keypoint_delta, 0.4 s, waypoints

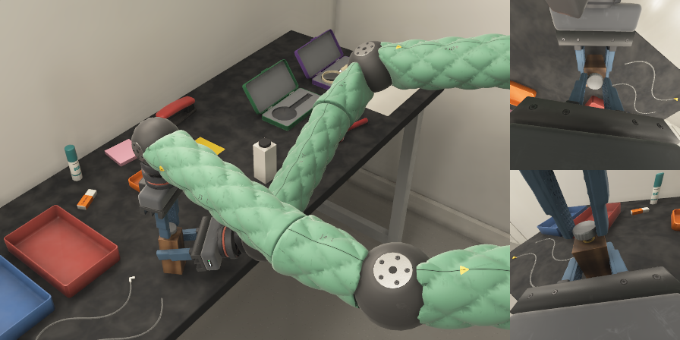R -206 924 898, -97 22 14, 15 0 99, 40. L -194 865 896, 0 100 0, -35 0 -94, 29. Camera 986, -2 63 78, 100 3 0

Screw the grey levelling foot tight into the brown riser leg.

R501500500501500509498500489 L499500500499501540503500461
